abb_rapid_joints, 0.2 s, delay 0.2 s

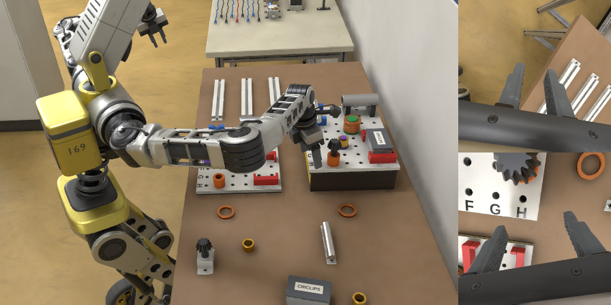R joints 113 56 -115 94 -86 75 46, 507 -321 136, 20 -3 -98, -17 -98 0, 71. L joints 92 89 -69 114 -98 101 -76, 378 456 224, 28 20 -94, 95 -16 25, 26. Torso joints 392. Base. Camera -155 -1159 976, 35 71 -61, 88 -48 -6
T_ROB_R: MoveAbsJ [113.4,56.4,-115.4,94.3,-85.9,75.3,45.9], vmax, fine, tool0;
T_ROB_R: g_MoveTo 71.4;
T_ROB_L: MoveAbsJ [92.5,89.2,-69.2,114.5,-97.9,100.8,-75.9], vmax, fine, tool0;
T_ROB_L: g_MoveTo 26.3;
Set_torso [391.6];
Set_base [0.0,0.0,0.0];

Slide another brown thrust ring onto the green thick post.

T_ROB_R: MoveAbsJ [105.8,59.5,-117.4,74.7,-81.3,67.6,14.2], vmax, fine, tool0;
T_ROB_L: MoveAbsJ [92.5,89.2,-69.2,114.5,-97.9,100.9,-75.8], vmax, fine, tool0;
Set_base [0.0,-0.1,0.0];
